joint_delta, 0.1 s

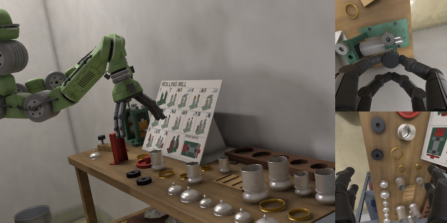R joints 45 -25 94 55 121 147 75, 381 -499 183, 14 -15 -98, 99 1 14, 126, tips 18 -74 147, 18 74 147, -18 74 147, -18 -74 147. L joints -13 29 55 36 61 -149 -29, 630 67 203, 10 -2 -99, 23 97 0, 24, tips 18 19 146, 18 -21 146, -18 -3 146, -18 6 145. Torso joints 701. Base. Camera -193 -1706 430, 48 86 -16, 84 -51 -17

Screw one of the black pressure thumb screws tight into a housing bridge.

R501499489511504496502500i500500500m500500500r500500500 L502497506491532498232485t500466481i500547469m500544461r500457464 T504 B500500500
